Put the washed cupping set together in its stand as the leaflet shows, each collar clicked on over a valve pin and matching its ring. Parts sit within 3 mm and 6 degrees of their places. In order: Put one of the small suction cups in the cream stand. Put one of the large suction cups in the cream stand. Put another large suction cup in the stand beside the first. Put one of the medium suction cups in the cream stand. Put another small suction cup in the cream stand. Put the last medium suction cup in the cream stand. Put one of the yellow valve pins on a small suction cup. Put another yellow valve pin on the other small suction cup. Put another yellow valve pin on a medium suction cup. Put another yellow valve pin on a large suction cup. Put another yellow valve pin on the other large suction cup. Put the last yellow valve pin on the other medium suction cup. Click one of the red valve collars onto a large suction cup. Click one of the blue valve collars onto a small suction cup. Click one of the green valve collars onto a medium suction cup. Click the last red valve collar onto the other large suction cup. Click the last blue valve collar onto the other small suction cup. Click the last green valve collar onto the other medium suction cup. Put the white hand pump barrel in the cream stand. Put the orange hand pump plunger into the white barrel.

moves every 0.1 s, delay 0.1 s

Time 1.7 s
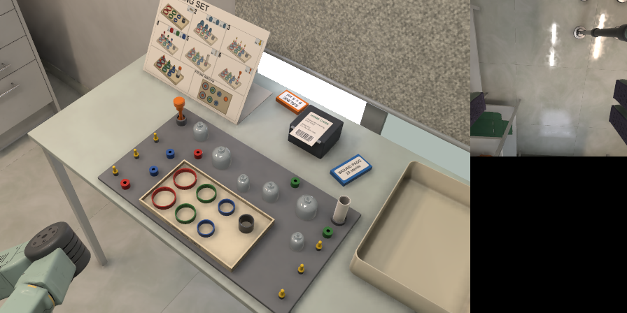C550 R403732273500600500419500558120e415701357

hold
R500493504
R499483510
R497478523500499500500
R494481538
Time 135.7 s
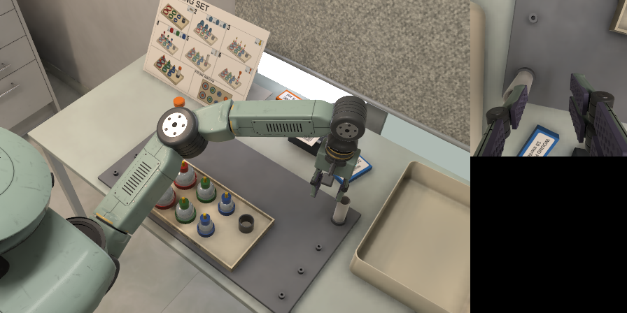C550 R559724411499600499410499543045e472688425

R527507500
R514506501
hold
hold
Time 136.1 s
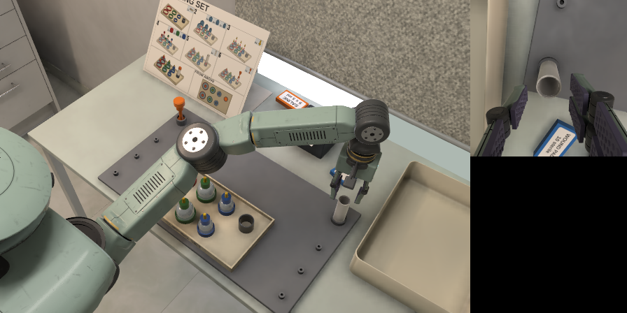C550 R569726411499600500410500543045e483691416

hold
R500507499
R499514499
R499519500
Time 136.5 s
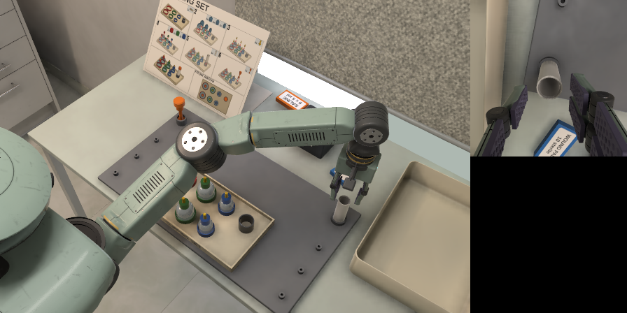C550 R569727411500600500410500543045e482691416

R499519500
R500517500
R500513500500500500476
R500507500
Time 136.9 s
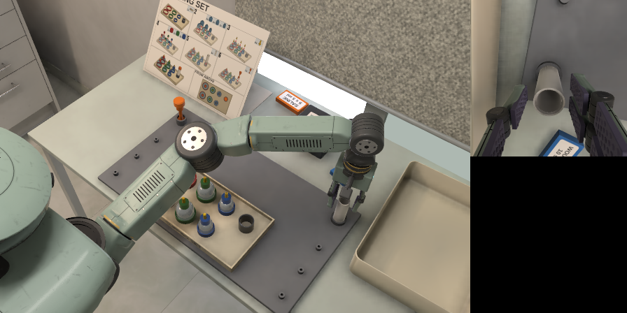C550 R569735411500600500410500543045e481694420

R500503500
hold
hold
hold
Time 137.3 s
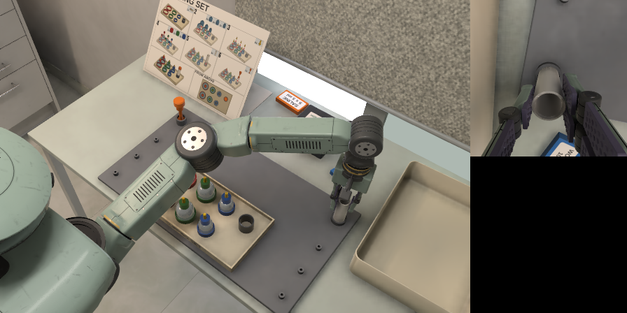C550 R569736411500600500410500543029e481695420

hold
hold
R500487500
R496475499
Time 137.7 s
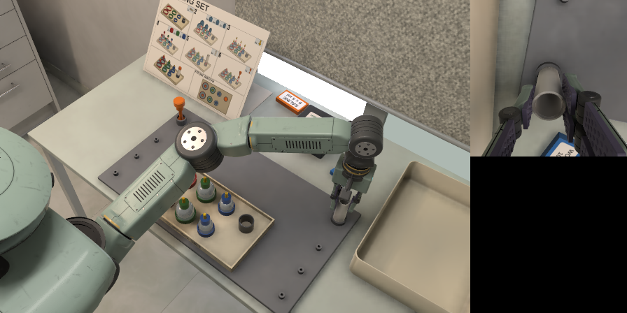C550 R569736411500600500410500543028e481695420

R479472497
R460477496
R449485495
R444489494
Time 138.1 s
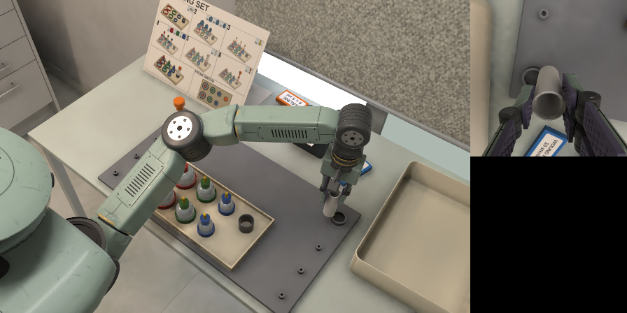C550 R558725410501600501410500543028e474689423

R442492493
R442492493
R443493494
R442493494e452492514
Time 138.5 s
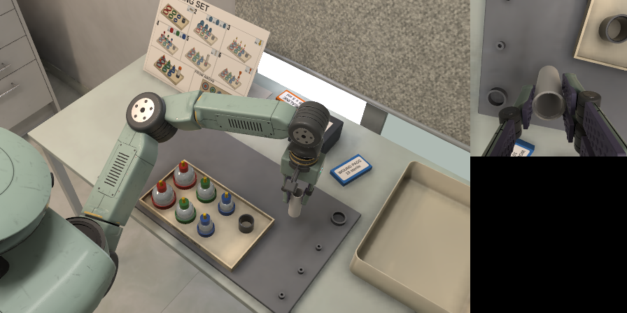C550 R535722406501600501410501543028e454685434

R444494494
R447497493
R461505495
R476511497
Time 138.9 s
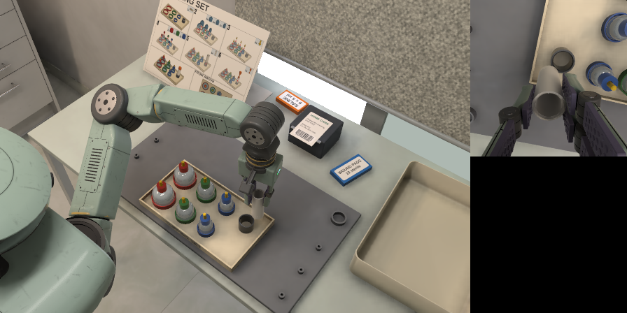C550 R513720404501600501410501543028e434683439

R489510499
R496504500
hold
hold
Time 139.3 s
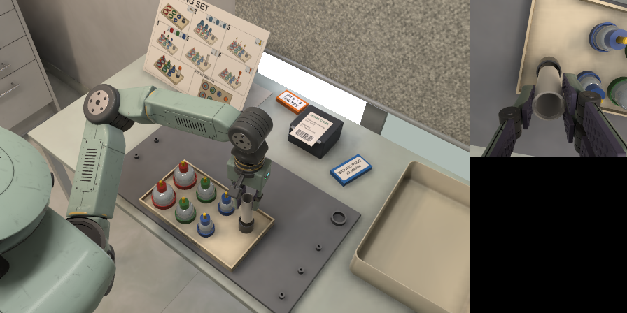C550 R508723403500600500410500543028e429685441

R500504500
R500509499
R500511500
R500510500
R500511500
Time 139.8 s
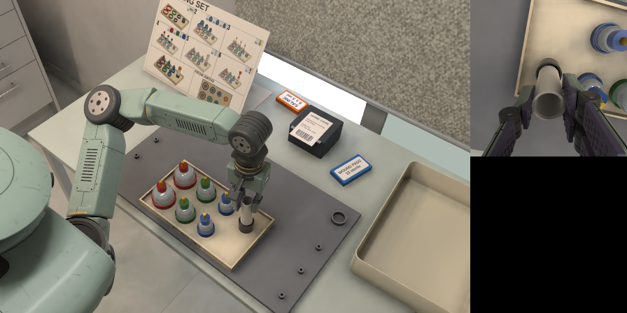C550 R508726403500600500410500543028e429686441

R500513500
R500514500
R499513500
R500508500
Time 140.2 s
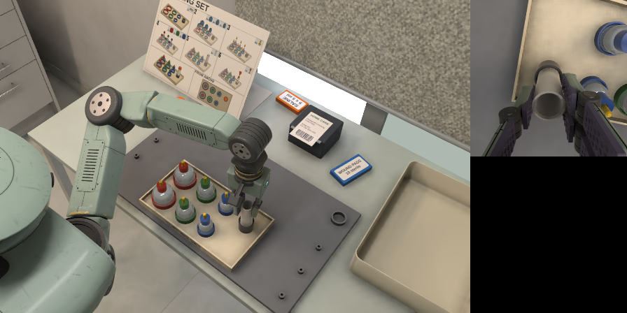C550 R508731403500600500410500543028e429688442

R500503500
hold
hold
R500501500500500500513
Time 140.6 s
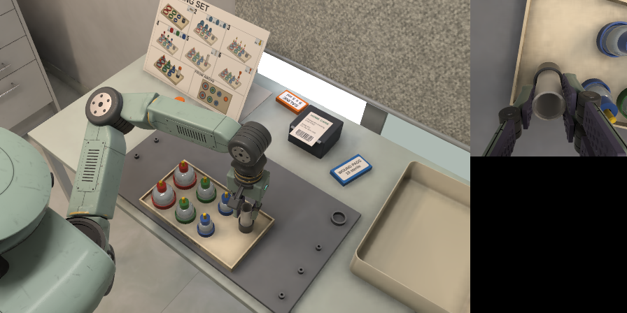C550 R508733403500600500410500543028e429689443

hold
hold
hold
hold
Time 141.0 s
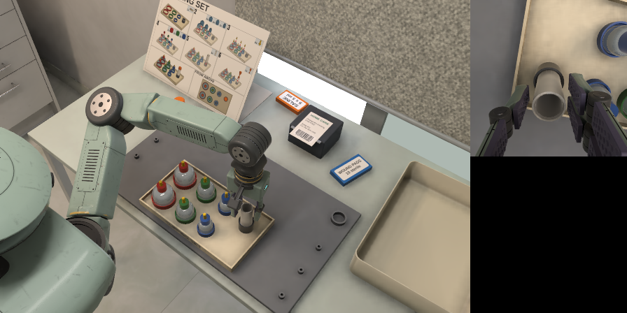C550 R508733403500600500410500543041e429689443

hold
R500492501
R499480502
R496468508500500500508
R491461517500499500500
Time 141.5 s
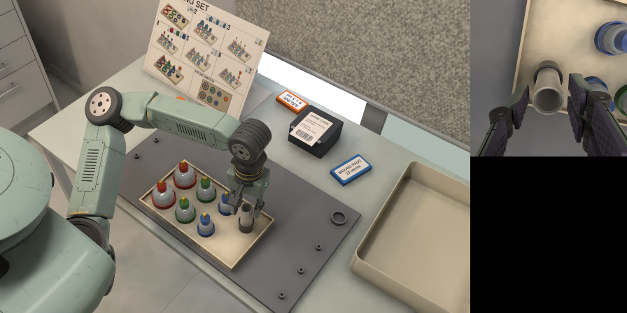C550 R508730404500600500410500543041e429688442

R485467530
R479484542500498500500e470502502
R475498550500497500500
R474503552
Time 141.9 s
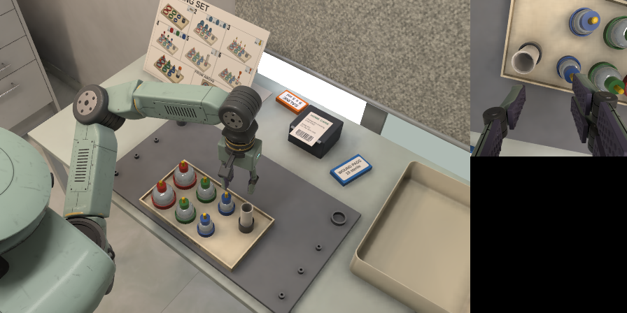C550 R502717415500600500409500541049e421686442

R474503553500497500500
R474504553500497501500e468504498
R474504551501497501500e469495493
R474503551501497500500e474498494
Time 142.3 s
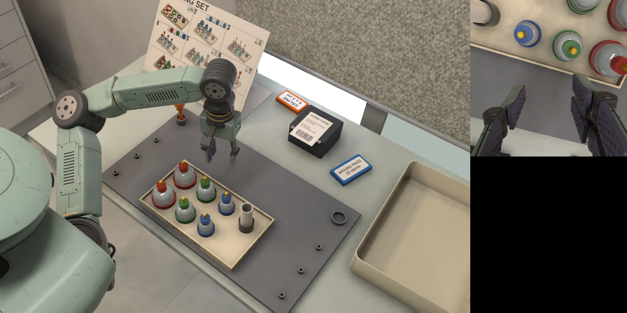C550 R491719437500600499407501538049e407691443

R475503552501497500500
R475504552501496500500
R475504551e484496494
R474503551500497501500e487492493
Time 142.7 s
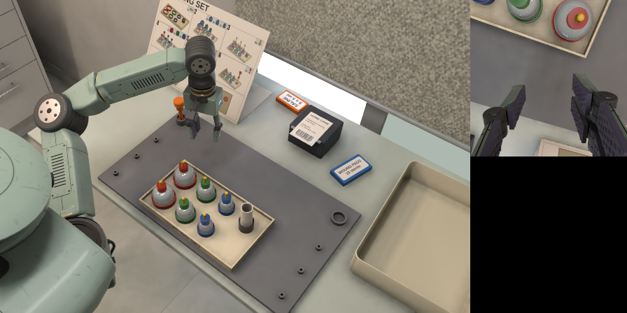C550 R480720458500600500406501533049e398692441

R473502552501497501500e492497496
R475504551501497500500
R475504551501497500500
R476503550501497500500
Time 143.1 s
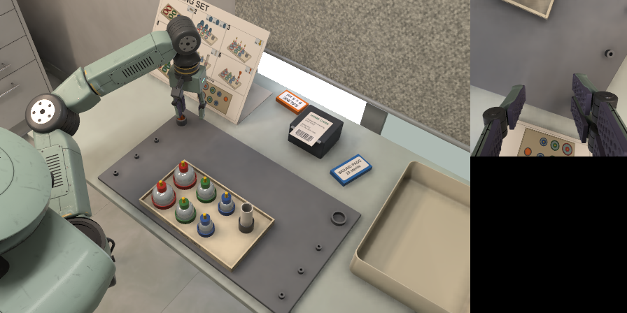C550 R469721479500600499404500530049e394692440

R480505543
R485507531501499500500
R491507519
hold
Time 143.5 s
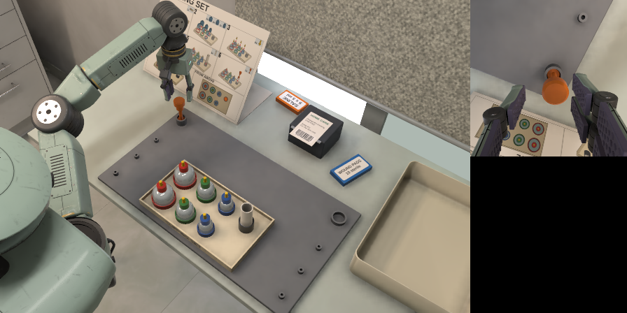C550 R460723497500600499404501527049e396694441

hold
hold
hold
R501506500
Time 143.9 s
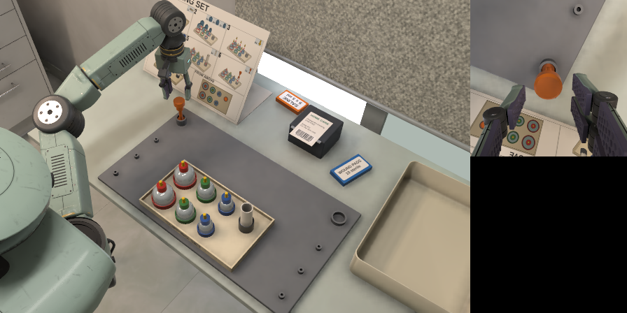C550 R459724498500600500404500527049e396694442

R501514500
R501520500
R501521500
R500517500
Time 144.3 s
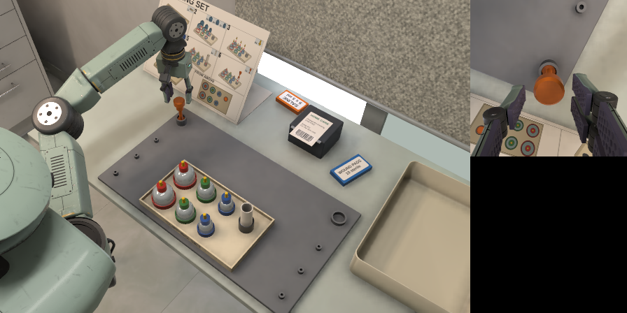C550 R460729499500600500404500527049e395697442

R500512500500500500476
R500506500
R500503500
hold
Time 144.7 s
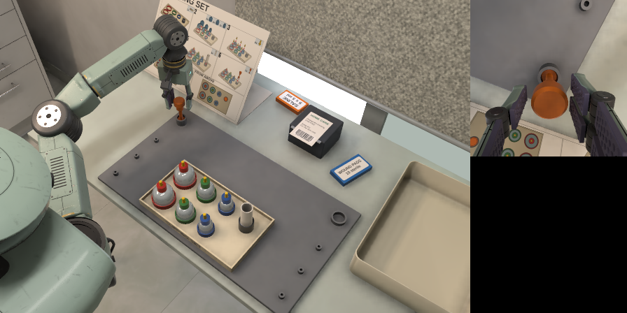C550 R460735499500600500404500527043e394699443

hold
hold
R500488500
R500473499
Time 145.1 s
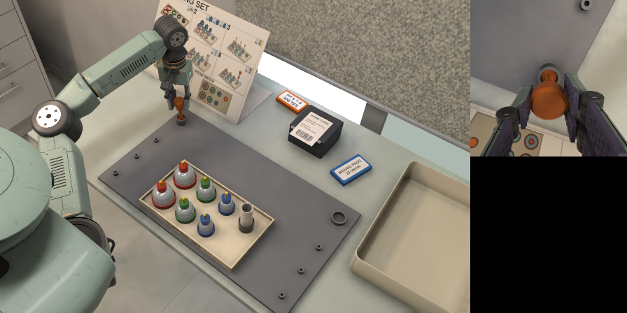C550 R460735499500600500404500527032e393700443

R501458498
R503453494
R510460481
R517474466
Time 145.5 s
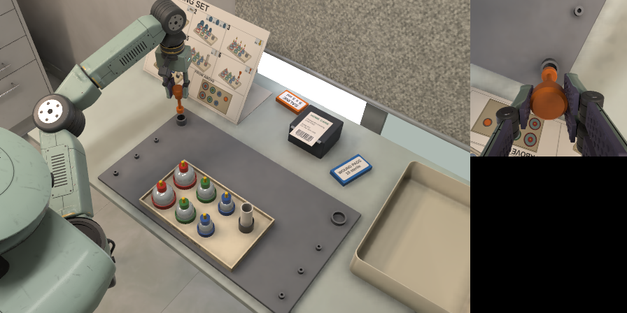C550 R460720498500600500404500527032e398692441

R522486456
R524492452
R525495449
R525496449
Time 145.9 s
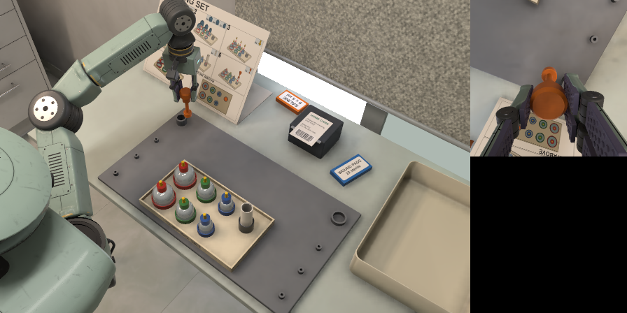C550 R469712481500600501404500527032e397687439

R526496449e505490496
R526496450e508488496
R526495449
R525495450
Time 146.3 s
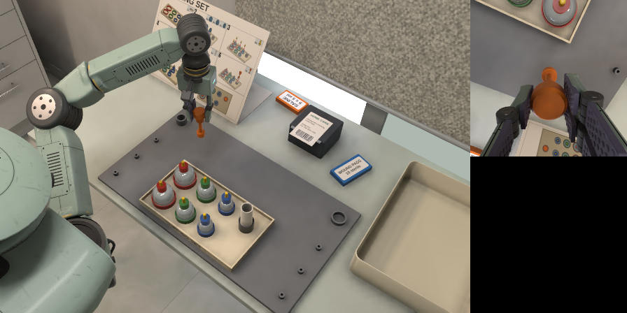C550 R479710460500600501404500527032e399683437

R525495450
R526495449
R526496450e524493500
R525496450e528498503
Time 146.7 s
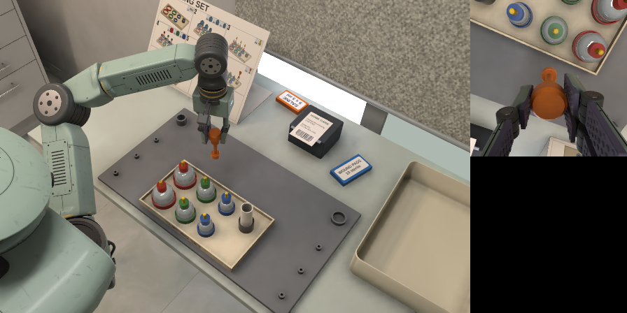C550 R490708439500600501404500527032e405678436

R525496449e531497501
R525495450e535500502
R525495450e537498499
R523497455e536499499
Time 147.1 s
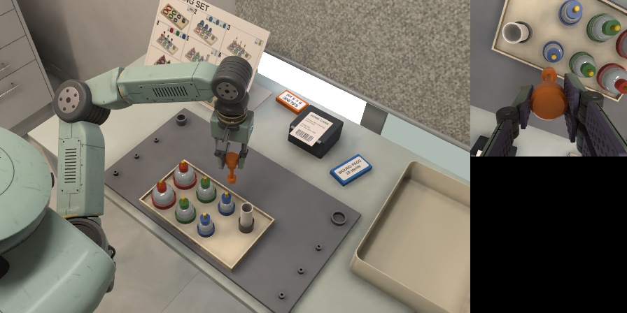C550 R501706418500600501404500527032e418677436

R517503467e530506502
R510508480e519509504
R504508492e508507503
hold
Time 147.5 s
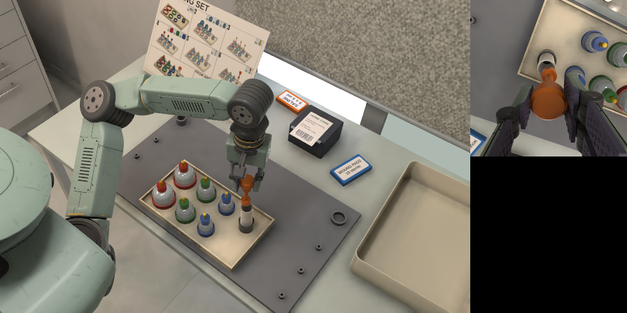C550 R508707404500600500404500527032e430678437

R500500500
hold
R500501500
R500504500
R500508500
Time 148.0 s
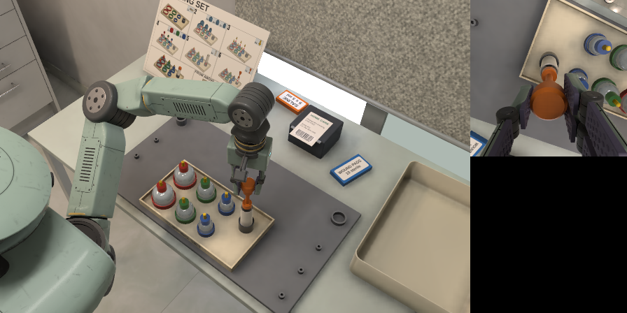C550 R508708403500600500404500527032e431679437

R500513501499500500500
R500518500
R500522500
R500525500
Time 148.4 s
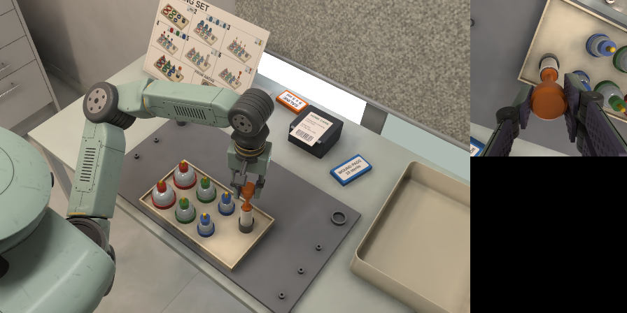C550 R508713403500600499404500527032e430681439

R500526500
R500526500
R501523500
R500519500
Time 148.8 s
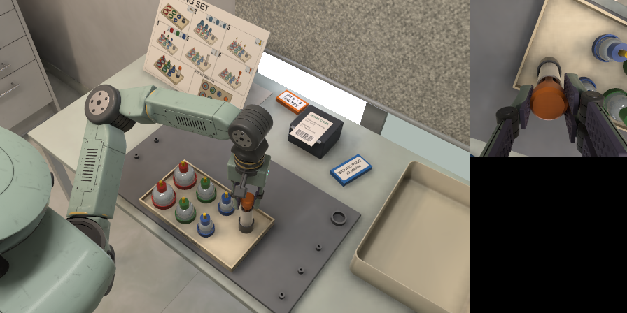C550 R508724403500600499404500527032e430686441

R500511500
hold
hold
R500500500500500500513
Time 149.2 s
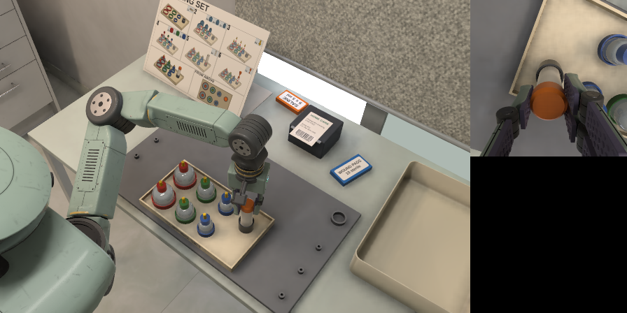C550 R509729403500600499404500527032e429689442

hold
hold
hold
hold
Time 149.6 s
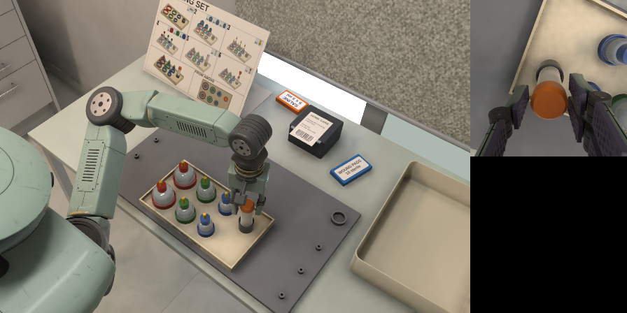C550 R509729403500600499404500527045e429689442

hold
R499498500
R498489499
R495478499500500500540
R486468498500500500540
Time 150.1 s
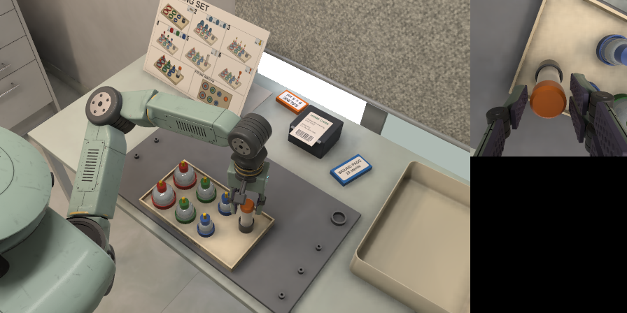C550 R508727403500600499404500527045e429688442

R475465496500500500540
R464469494500500500540
R457478492500500501540
R454485492500500501540e464496497
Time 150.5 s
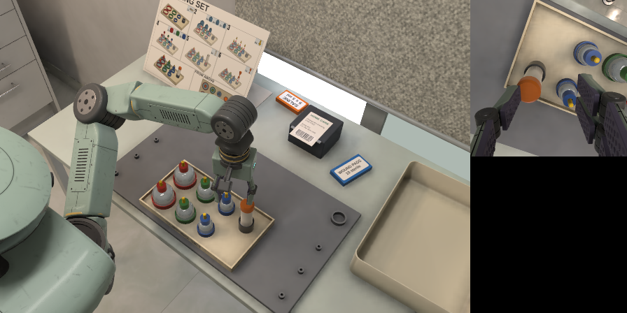C550 R499714402501600499404501527064e422683440

R456489492500500501540
R464492494500500501539
R474494495
R485497497
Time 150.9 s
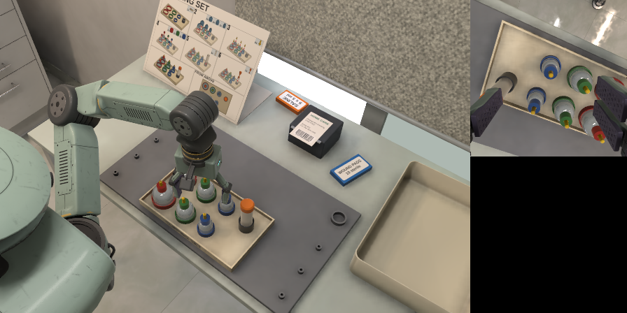C550 R481708398501600500404501527099e408683439

hold
hold
hold
hold
